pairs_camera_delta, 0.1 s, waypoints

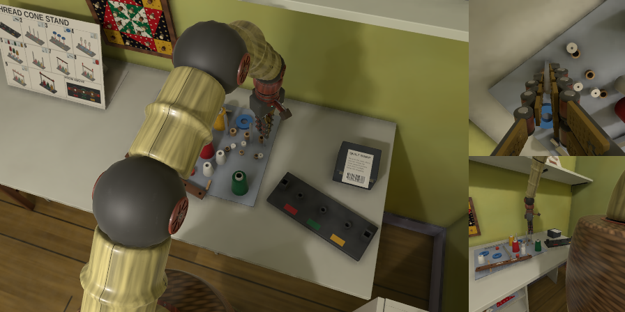R 97 -84 1187, 5 49 87, -78 56 -27, 7. Base. Camera 1931, -4 -49 -87

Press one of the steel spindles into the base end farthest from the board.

position x=+0 y=-1 z=-1 rotation rx=+0.7 ry=-0.4 rz=+0.2 grip=-7 | base forward=+0 left=+1 turn_left=+0.1
